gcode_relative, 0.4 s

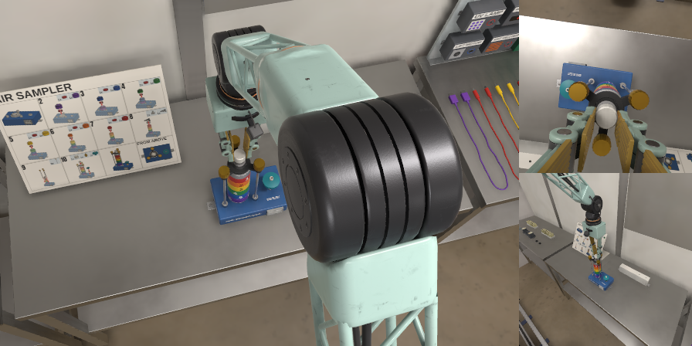R 819 11 1151, 0 0 -100, 0 100 0, 28. Base. Camera 318 148 2151, 39 -15 -91, -25 -97 5

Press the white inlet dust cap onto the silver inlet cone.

G91 G1 X0.3 Y0.0 Z-11.6 A0.0 B0.0 C0.0 S17.6
